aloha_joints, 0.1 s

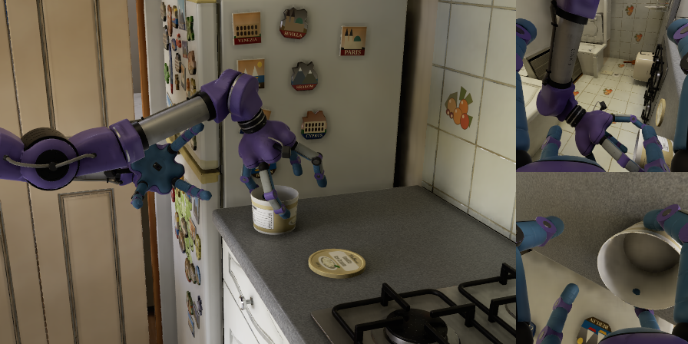R joints 66 4 41 27 -92 -105, 917 -315 1051, 50 -5 -87, -54 76 -35, 133, tips 0 -75 179, 81 -3 179, -3 78 179, -65 0 179. L joints 48 -16 33 134 -106 -18, 672 -189 1112, -14 -93 34, -75 -13 -65, 195, tips 0 110 179, 110 0 179, 0 -110 179, -110 0 179. Camera 161 -1419 1545, 49 81 -32, 86 -52 0
[0.841, -0.279, 0.583, 2.332, -1.856, -0.321, 1.00, 0.000, 0.110, 0.179, 0.110, 0.000, 0.179, 0.000, -0.110, 0.179, -0.110, 0.000, 0.179, 1.156, 0.062, 0.711, 0.478, -1.604, -1.831, 0.68, 0.000, -0.075, 0.179, 0.081, -0.003, 0.179, -0.003, 0.078, 0.179, -0.065, 0.000, 0.179]

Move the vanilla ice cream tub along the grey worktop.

[0.840, -0.279, 0.585, 2.332, -1.856, -0.320, 1.00, 0.000, 0.110, 0.179, 0.110, 0.000, 0.179, 0.000, -0.110, 0.179, -0.110, 0.000, 0.179, 1.159, 0.062, 0.711, 0.480, -1.608, -1.830, 0.58, 0.000, -0.072, 0.179, 0.071, 0.000, 0.180, 0.000, 0.067, 0.179, -0.060, 0.000, 0.179]
